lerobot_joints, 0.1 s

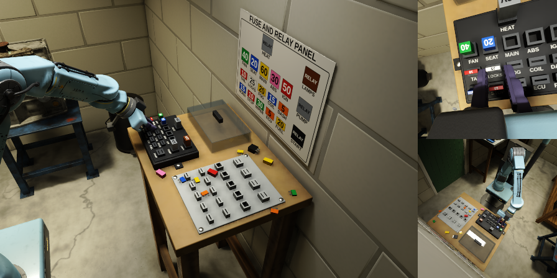R joints -21 26 20 103 -74 39 75, 578 281 899, 64 1 -77, 1 -100 0, 23. Torso joints 353. Base. Camera 425 -567 1509, 31 71 -63, 92 -40 0
{"j1.pos": -20.7, "j2.pos": 25.9, "j3.pos": 19.7, "j4.pos": 103.3, "j5.pos": -74.3, "j6.pos": 39.4, "j7.pos": 74.9, "grip.pos": 31, "t1.pos": 352.9, "forward.pos": 0.0, "left.pos": 0.0, "turn_left.pos": 0.0}

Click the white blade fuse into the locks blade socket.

{"j1.pos": -20.5, "j2.pos": 25.2, "j3.pos": 20.1, "j4.pos": 103.1, "j5.pos": -73.4, "j6.pos": 40.1, "j7.pos": 73.5, "grip.pos": 45, "t1.pos": 353.0, "forward.pos": 0.2, "left.pos": 0.0, "turn_left.pos": 0.0}
